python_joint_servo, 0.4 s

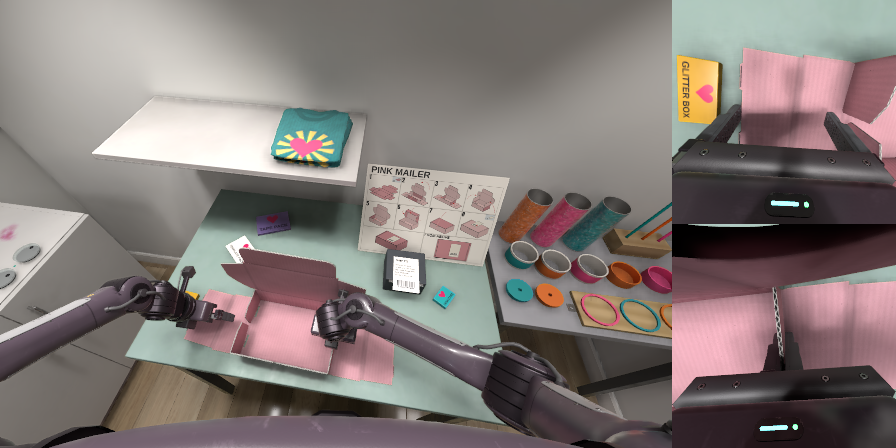R joints 24 12 -68 71 -39 -62 113, 381 11 16, 17 -3 -98, -18 -98 0, 3. L joints 21 60 -59 79 -37 -11 80, 420 366 38, 23 -17 -96, -15 -98 14, 110. Torso joints 930. Base. Camera 124 6 836, 62 1 -78, 2 -100 0
right.servo_j([0.427, 0.205, -1.194, 1.247, -0.677, -1.081, 1.976])
right.gripper.move(0.003)
left.servo_j([0.363, 1.055, -1.028, 1.382, -0.650, -0.198, 1.401])
left.gripper.move(0.110)
torso.move(0.930)
base.move(0.000, 0.000, 0.000)

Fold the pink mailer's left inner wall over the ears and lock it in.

right.servo_j([0.436, 0.200, -1.224, 1.204, -0.634, -1.036, 1.960])
right.gripper.move(0.004)
left.servo_j([0.447, 1.074, -1.046, 1.509, -0.814, -0.289, 1.516])
base.move(0.000, 0.000, 0.001)
